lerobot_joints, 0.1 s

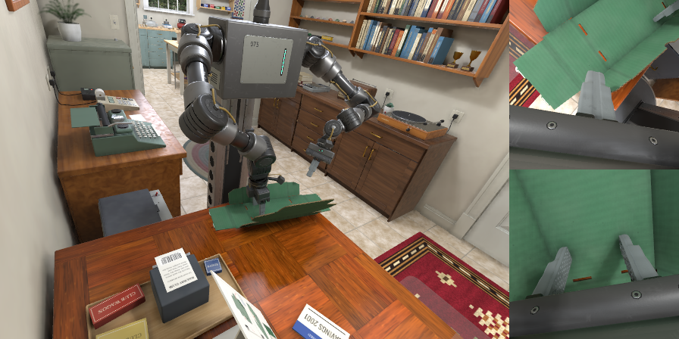R joints 70 17 -119 102 -50 -25 86, 387 -103 16, 2 14 -99, 99 -14 0, 60. L joints 40 47 -71 127 -51 -34 83, 376 138 124, 22 -51 -83, -84 -53 11, 0. Torso joints 830. Base. Camera 1027 -567 668, -72 47 -52, 48 87 13
{"right_j1.pos": 69.8, "right_j2.pos": 17.4, "right_j3.pos": -119.2, "right_j4.pos": 101.6, "right_j5.pos": -49.8, "right_j6.pos": -25.4, "right_j7.pos": 86.3, "right_grip.pos": 55, "left_j1.pos": 40.3, "left_j2.pos": 47.4, "left_j3.pos": -71.1, "left_j4.pos": 126.5, "left_j5.pos": -51.5, "left_j6.pos": -34.2, "left_j7.pos": 83.5, "left_grip.pos": 0, "t1.pos": 830.5, "forward.pos": 0.0, "left.pos": 0.0, "turn_left.pos": 0.0}

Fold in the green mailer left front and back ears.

{"right_j1.pos": 69.1, "right_j2.pos": 17.4, "right_j3.pos": -119.4, "right_j4.pos": 100.4, "right_j5.pos": -48.9, "right_j6.pos": -25.2, "right_j7.pos": 85.0, "right_grip.pos": 55, "left_j1.pos": 30.2, "left_j2.pos": 47.7, "left_j3.pos": -72.6, "left_j4.pos": 129.9, "left_j5.pos": -41.3, "left_j6.pos": -45.4, "left_j7.pos": 82.2, "left_grip.pos": 0, "t1.pos": 829.2, "forward.pos": -0.1, "left.pos": 0.0, "turn_left.pos": 0.0}
